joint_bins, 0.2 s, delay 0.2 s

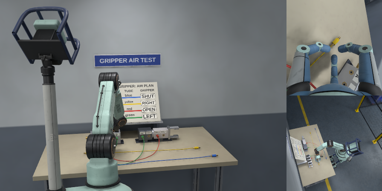R joints 18 32 108 -123 -57 94, 447 21 44, 8 67 -74, 90 27 35, 22, tips 0 -19 133, 16 10 133, -17 10 133. Torso joints 233. Base. Camera -1301 69 804, 95 -20 -24, -21 -98 0

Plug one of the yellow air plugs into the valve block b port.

126 130 127 130 130 128 41 128 128 128 128 128 128 128 128 128 128 128 128 128
